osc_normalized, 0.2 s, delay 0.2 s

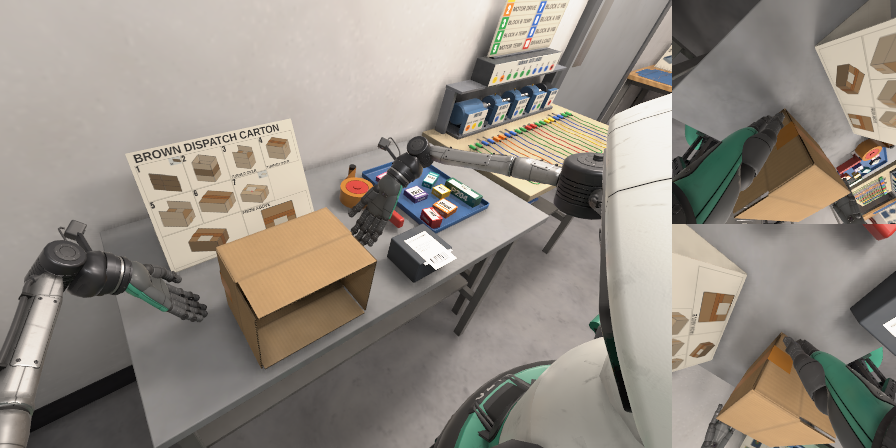R 573 -166 184, 2 100 -7, -1 -7 -100, 30, tips 56 104 75, 27 143 97, 4 154 102, -17 145 97, -40 122 85. L 578 162 188, 0 -100 -7, 0 -7 100, 30, tips 55 -104 74, 27 -144 97, 4 -153 102, -17 -145 98, -39 -123 85. Base. Camera 103 228 692, 59 -46 -66, -56 -82 7

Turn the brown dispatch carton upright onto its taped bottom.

[-0.132, 0.020, -0.063, -0.034, -0.395, -0.023, 0.39, 0.000, 0.000, 0.000, 0.000, 0.000, 0.000, 0.000, 0.000, 0.000, 0.000, 0.000, 0.000, 0.000, 0.000, 0.000, -0.125, -0.021, -0.068, 0.043, -0.403, 0.034, 0.38, 0.000, 0.000, 0.000, 0.000, 0.000, 0.000, 0.000, 0.000, 0.000, 0.000, 0.000, 0.000, 0.000, 0.000, 0.000, 0.000, 0.000, 0.000]
